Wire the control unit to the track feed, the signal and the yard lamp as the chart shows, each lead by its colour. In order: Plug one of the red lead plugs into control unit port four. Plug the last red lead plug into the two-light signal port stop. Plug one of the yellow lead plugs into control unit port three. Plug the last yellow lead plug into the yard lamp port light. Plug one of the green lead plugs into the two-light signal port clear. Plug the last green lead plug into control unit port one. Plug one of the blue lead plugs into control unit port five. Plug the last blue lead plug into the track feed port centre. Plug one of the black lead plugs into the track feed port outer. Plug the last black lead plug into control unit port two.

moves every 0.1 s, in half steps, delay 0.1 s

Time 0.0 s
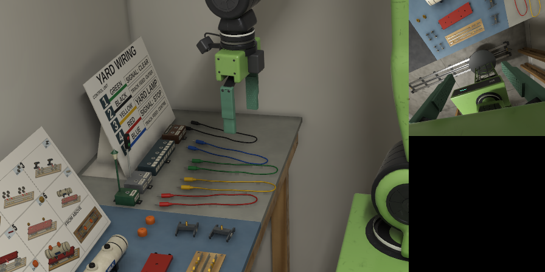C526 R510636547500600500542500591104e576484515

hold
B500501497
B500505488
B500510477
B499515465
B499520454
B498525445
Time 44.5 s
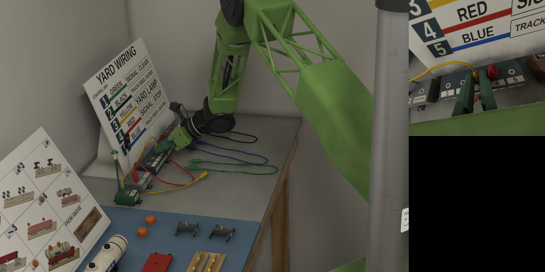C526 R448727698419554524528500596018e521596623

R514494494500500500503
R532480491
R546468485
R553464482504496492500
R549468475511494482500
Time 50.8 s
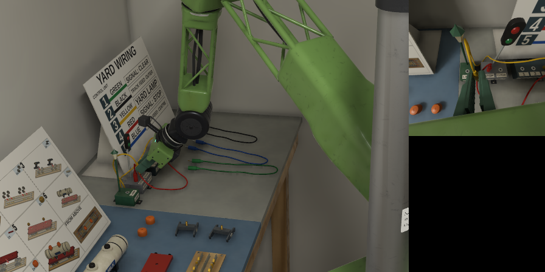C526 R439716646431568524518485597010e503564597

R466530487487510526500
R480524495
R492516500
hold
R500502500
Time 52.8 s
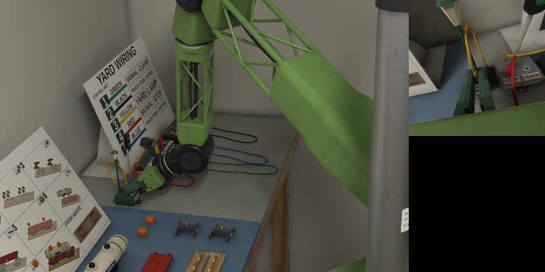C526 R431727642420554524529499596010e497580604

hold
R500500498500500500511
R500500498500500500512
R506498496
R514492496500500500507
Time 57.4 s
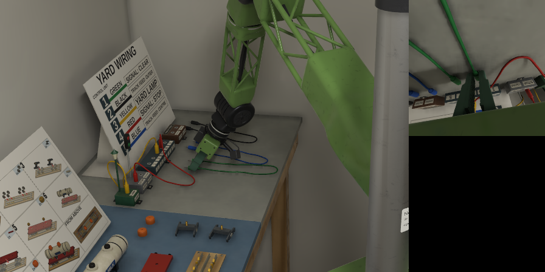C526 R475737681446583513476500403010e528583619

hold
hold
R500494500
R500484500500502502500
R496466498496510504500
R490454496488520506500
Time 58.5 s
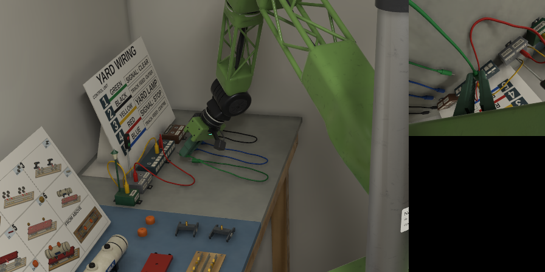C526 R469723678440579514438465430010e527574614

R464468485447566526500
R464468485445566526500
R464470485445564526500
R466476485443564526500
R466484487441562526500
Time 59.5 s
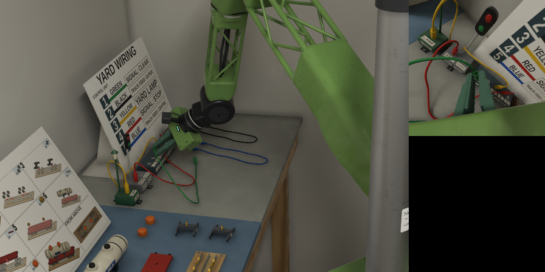C526 R450715670425563519469441574010e519571610

R464512485435556528500
R464512485437554526500
R468514487441550524500
R474520491455536519500
R480526495474522513500
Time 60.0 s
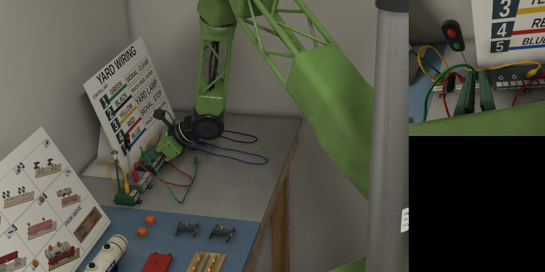C526 R441719666421557523522491597010e512576610

R488520500488510506500
R494510500
R498504500
hold
hold
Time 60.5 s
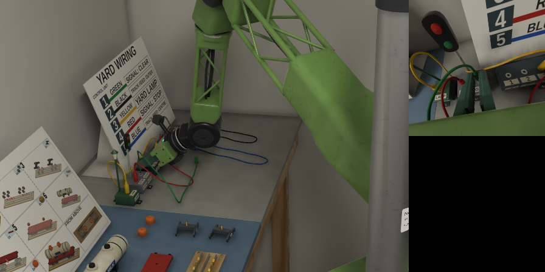C526 R439723666420555524529500596010e509581611

hold
hold
hold
R500504500498500502500
R502508500496500502500
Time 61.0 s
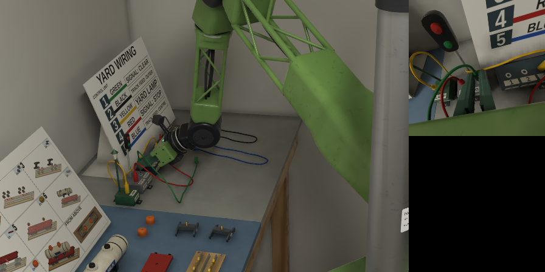C526 R439723666420555524529500596010e509581611

R502512500496500502500
R500512498
R498516500
R500520500
R500522500
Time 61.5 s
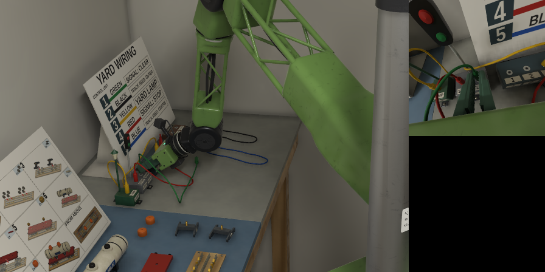C526 R439726666419555523529503596010e509584612

R500522500
hold
hold
R500506498
R500500498
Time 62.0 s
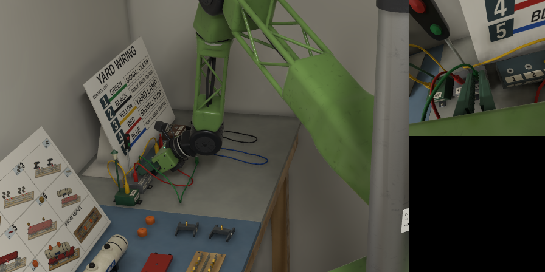C526 R439727666419554523529502596010e509586613

hold
hold
R500500500500500500511
R502500498
R506498498
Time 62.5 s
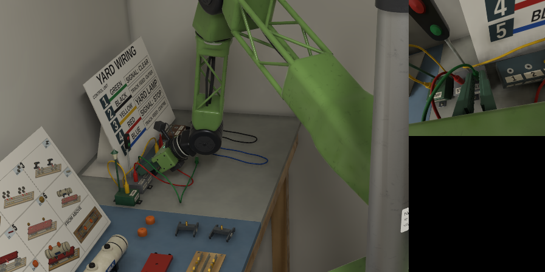C526 R439727666419555523529502596016e509585613

R514492496498500498503
R530480493500498498500
R546468491504494494500
R552466499517484482500
R550470511529472469500
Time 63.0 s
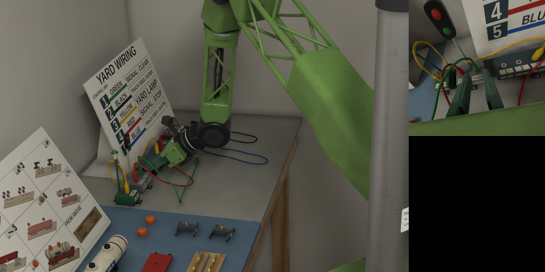C526 R447723665421557522526499597024e513580612

R545476521539462455500
R545478527546454445500
R543478531550450441500
R543478535550448439500
R545488533548448439500
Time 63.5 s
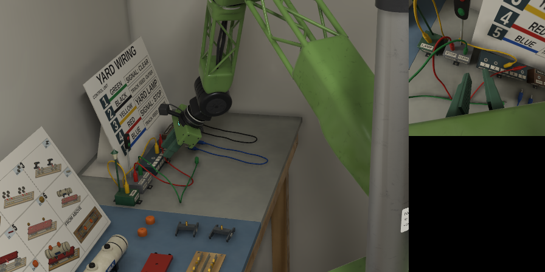C526 R459716671443579522478459589024e518566606

R543500535546450439500
R537514529538458447500
R529524523529466455500
R525528519525468461500
R522524517519472467500
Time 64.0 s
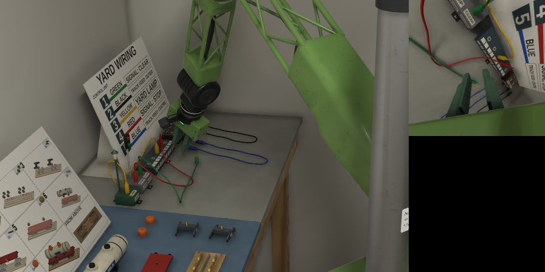C526 R469718679473590535427457553024e514563602

R518520515515480474500
R514516512513484478500
R512514510513484478500
R514514510513482480500
R514514510513482480500
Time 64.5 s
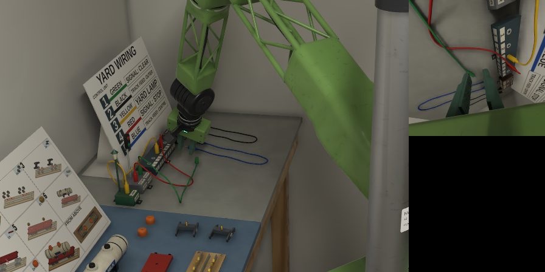C526 R474723682486589543410471532024e510567602

R520520517517476472500
R527530523523464459500
R529530523521464459500
R520520517513476472500
R510508508506490486500
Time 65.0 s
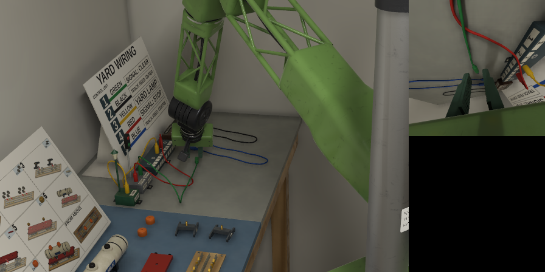C526 R480729687499584555400496503024e506573605

R504502502
hold
R500500500500500500500
R500500500
R500506504
R500514512500498500500
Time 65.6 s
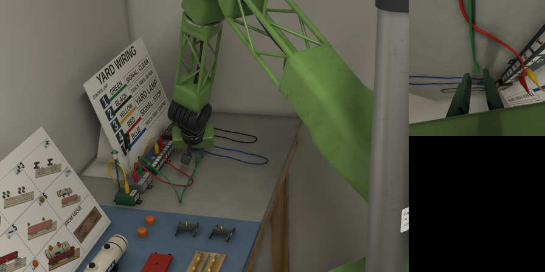C526 R480730688500583556400500501024e506575605

R499524520500498500494
R501534526
R501530524
R500518516502498500500
R500506506
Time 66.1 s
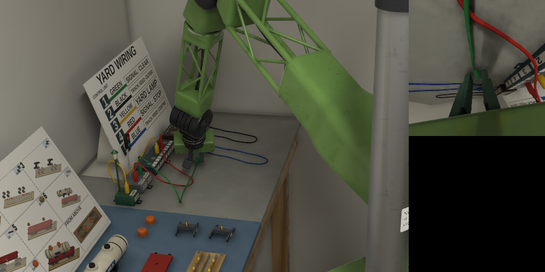C526 R480737693500583556400500500018e506581609

R498502502
hold
R500500500500500500482
hold
hold
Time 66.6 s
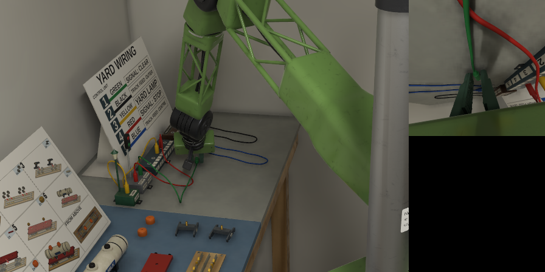C526 R480737694500582557400500499013e506583610

hold
hold
hold
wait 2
R500492500
R498482500502502500500
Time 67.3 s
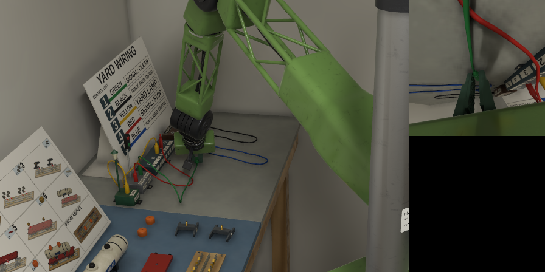C526 R480737694500582557400500499010e506583610

R494464498500508506500
R488452494496516514500
R476448489487532534500
R460452485478546553500
R452458483470554563500
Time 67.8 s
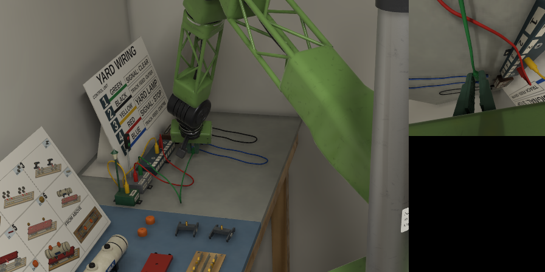C526 R477727692496584554402488513010e507575606

R451456481468556567500
R447458480464556569500
R447464480462554569500
R449482481456554569500
R448498483452552571500
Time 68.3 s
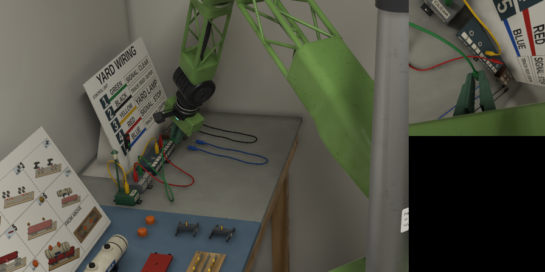C526 R464716687467587537443450566010e514566604

R446510482448550569500
R446512482446550568500
R448514483446548566500
R452518485450542561500
R462522491463530545500
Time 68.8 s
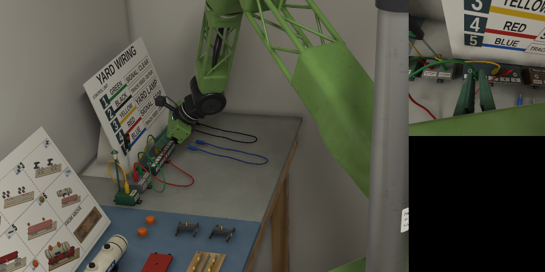C526 R450717683432569524510476597010e517575611

R472526495475518527500
R484522498488508514500
R492514498
R498506500
hold
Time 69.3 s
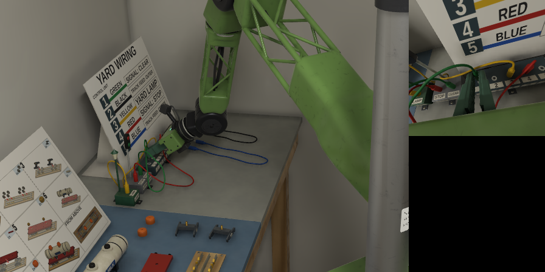C526 R443722682421557523528500596010e516585616

R500502500
hold
hold
R500504500498500502500
R500508500496502502500
R500510500
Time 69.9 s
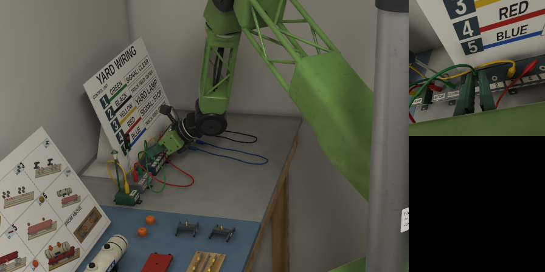C526 R443723681421556523528501596010e516586616

R500512500
R500516500
R500522500
R500522498
R500522498
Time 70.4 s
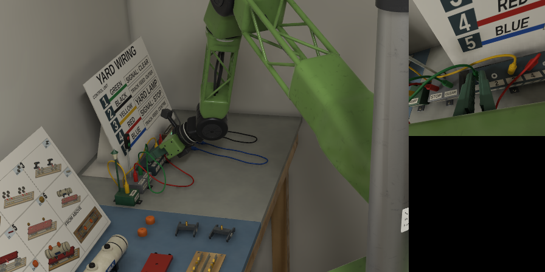C526 R443726682420556523529502596010e515588617

hold
hold
R500504498
R500500498
R500498498
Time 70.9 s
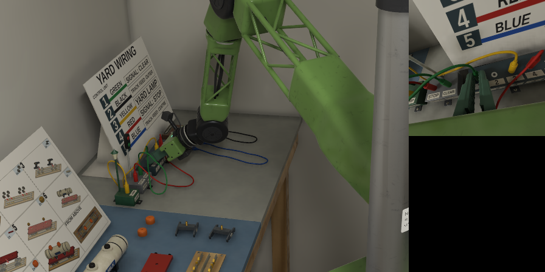C526 R443727682420556523529502596010e515590618

hold
hold
R500498498500498500511
hold
R506496498
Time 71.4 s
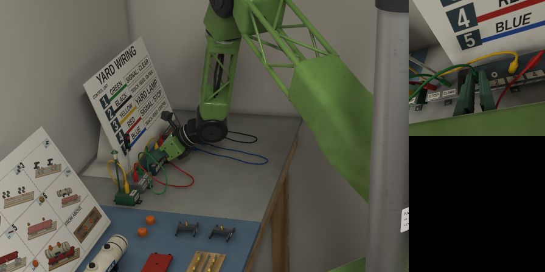C526 R443727681421556523528502596015e515589618

R514492496498500500505
R530478493500500498500
R544468491506496496500
R548466499524482491500
R542474513541468483500
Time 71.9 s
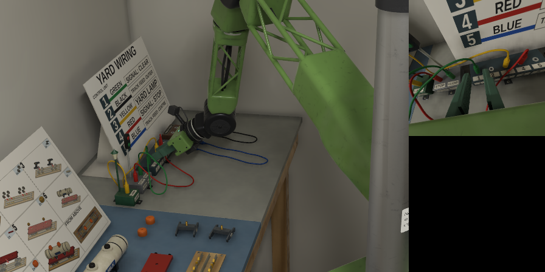C526 R451722680421557523526497597025e519584617

R533478525555458476500
R531480531563452470500
R529480533567448468500
R529480533567446468500
R529480531565444468500
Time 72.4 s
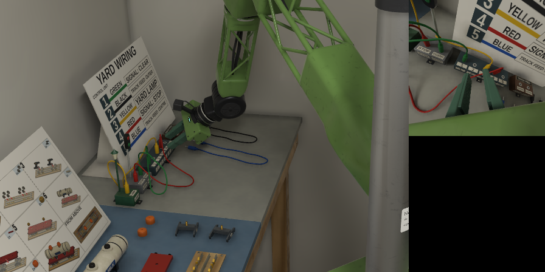C526 R460716687427564523478445581025e526577616

R529482533563444468500
R529490533563444468500
R529502533561444466500
R529516533559444466500
R529528533555442466500
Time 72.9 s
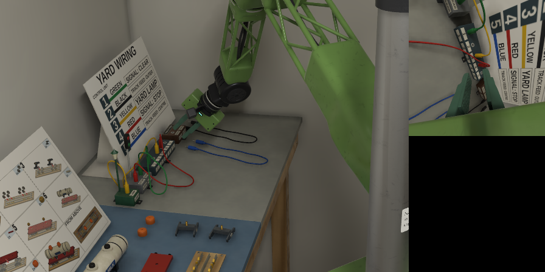C526 R468714696434571526431430516025e530574616

R529536531553440464500
R527538533553440464500
R529536531551438463500
R531536533549438463500
R529534531547440465500
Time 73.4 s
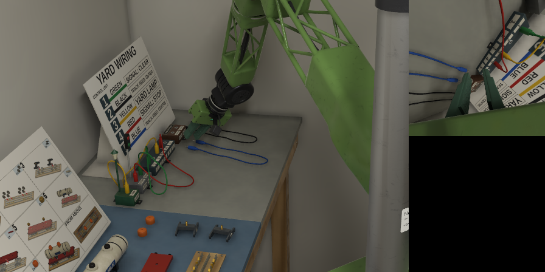C526 R475723705444578528424466444025e532581620

R525532529541446467500
R517520519529462477500
R510512510516478486500
hold
hold
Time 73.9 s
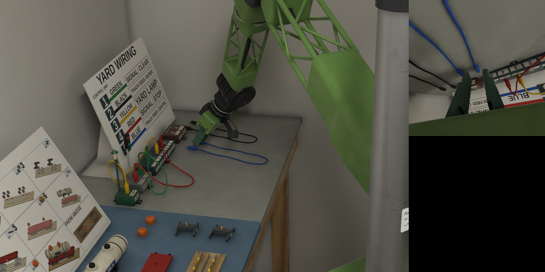C526 R480729710451582530447500415025e532586622

R500500500500500500500
hold
R498502500500500500497
R492510504
R484520510500500500495
R478530513
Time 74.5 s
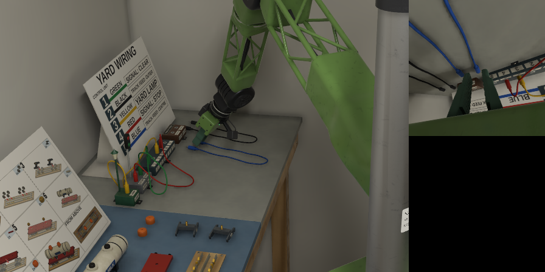C526 R479731711451582531447500415020e532587623

R476532515
R482526511
R490514506
R496502502
hold
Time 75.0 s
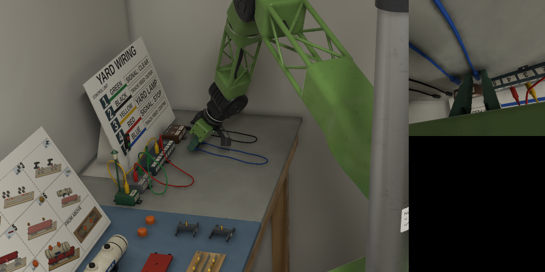C526 R475737713451582530447500415019e528595625

R500502500500500500481
hold
hold
hold
hold
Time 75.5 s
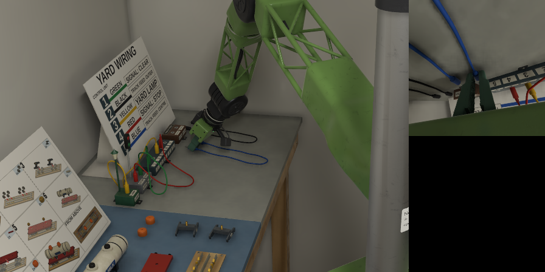C526 R475737713451582530447500415010e528595625

hold
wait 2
R500494500
R500484500
R498466500496506504500
R496454500490516510500
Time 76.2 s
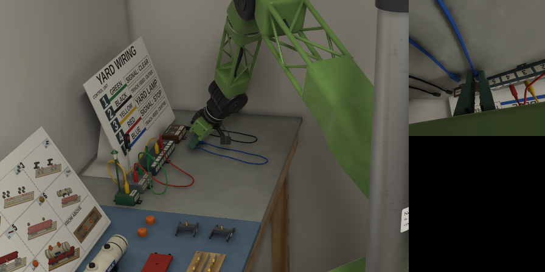C526 R475735713451582530447499415010e528594625

R490452502477534517500
R484462502465550527500
R480468501459558533500
R480468499457560535500
R480466499455560535500
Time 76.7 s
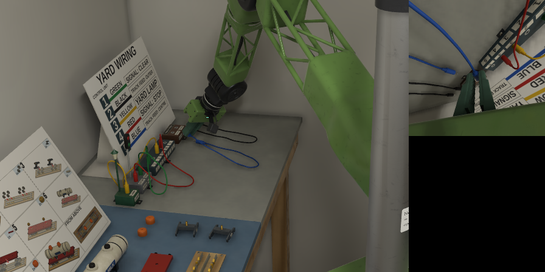C526 R471724713445578529422465448010e529588622

R478468501453560535500
R480470501451560535500
R480472499449558537500
R480478499449556535500
R480486501447556534500
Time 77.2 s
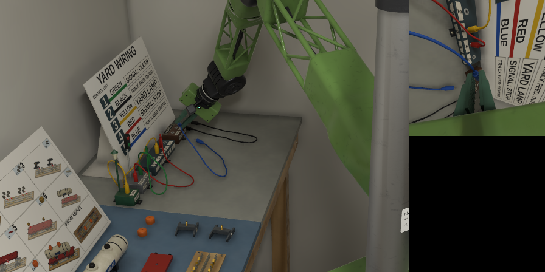C526 R466716713436572528429431516010e530585621

R478498501445556534500
R480506501443554532500
R480512499441552532500
R480510499441552532500
R480510501439550532500
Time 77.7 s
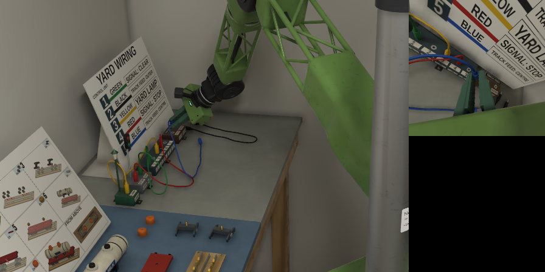C526 R460716713429566526475442578010e529588623

R480510501439548532500
R482514501439546530500
R480512501443542528500
R482518501459532519500
R486524502476518511500
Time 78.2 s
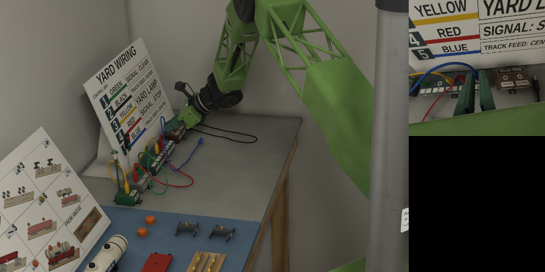C526 R455719714422559523523492597010e528595625

R490520502490508506500
R496512502
R498504500500500500500
hold
hold
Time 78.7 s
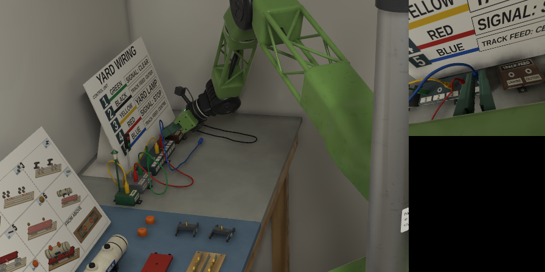C526 R453723714422558523528500596010e527600626

hold
R500502500498500500500
R502506498494500502500
R502510498
R502514500
R500516500
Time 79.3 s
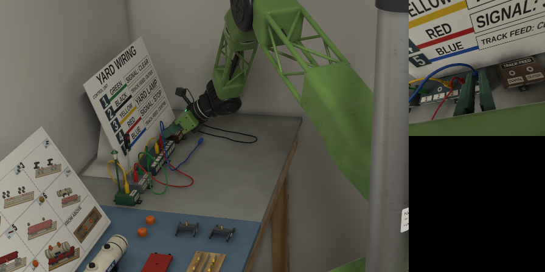C526 R453724714421558522528503596010e527601627

R500520500
R500524500
R500522498
R500520498
hold
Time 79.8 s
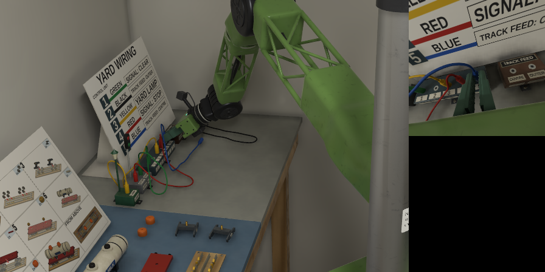C526 R453727714421557522528502596010e527604628

R500506500
R500500500
R500498498
hold
hold
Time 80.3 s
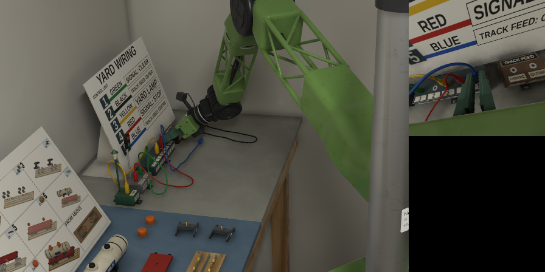C526 R453728714421558522528502596010e527604628

R500500500500500500511
hold
R506496498
R514490494500500500505
R530476491502500498500
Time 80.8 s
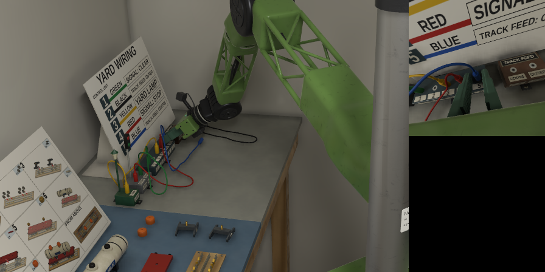C526 R454728714421558522529502596021e527603628

R544466491506498494500
R546466495523492481500
R540470501539486467500
R528476505547482457500
R524478509549478453500
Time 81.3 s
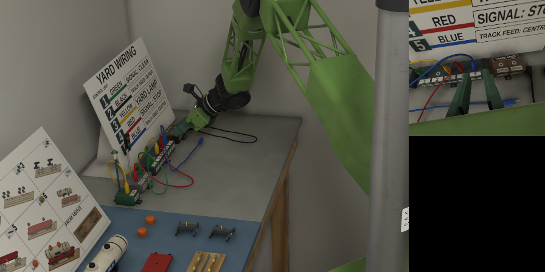C526 R464720713428563528522483596025e531591624

R522482511547474451500
R522482511545474449500
R520484511542474447500
R518494509533474449500
R518502509529474451500
